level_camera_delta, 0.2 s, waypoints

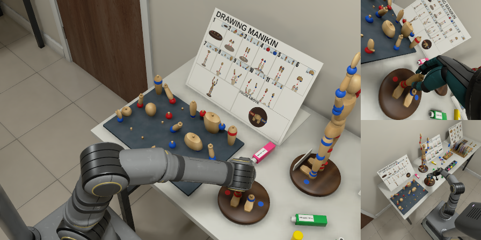R 158 978 625, 2 100 1, 38 -2 93, 21, tips 13 23 105, 20 56 105, 5 57 105. Base. Camera 1885, -1 76 65, 100 1 0

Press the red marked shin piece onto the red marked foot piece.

R500496500500500500501t500500500i500501500m500501500 B500500500
